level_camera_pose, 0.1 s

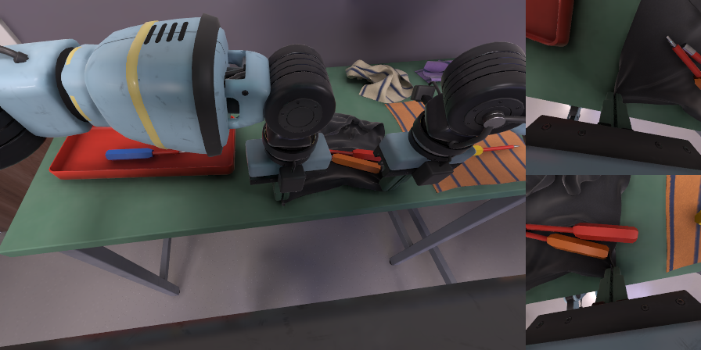R 230 362 226, -1 100 8, 99 0 13, 2. L 33 362 206, -1 100 0, 99 1 14, 2. Base. Head -7 56. Camera 382, 0 83 56, 100 0 0
R557590306499600508599500513002 L508591302499600500599501514002 B500500500 E500500

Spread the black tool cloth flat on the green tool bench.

R557591306499600508599500513000 L508591301499600500599501514000
